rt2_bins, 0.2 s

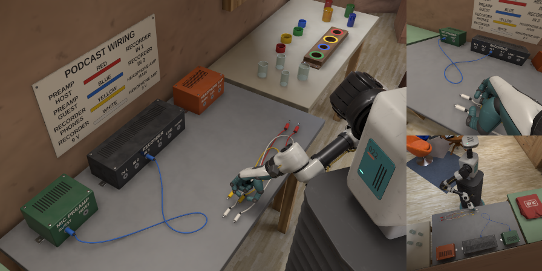R 214 -314 69, 33 29 -90, 65 -76 0, 10, tips 18 29 106, 17 65 108, 6 43 74, -10 40 66, -21 39 59. Base. Camera 576 442 1106, -21 -71 -67, -96 29 0

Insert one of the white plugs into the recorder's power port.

0 135 134 107 128 128 128 229 128 128 128 128 128 128 128 128 128 128 128 128 128 128 128 128 128 128
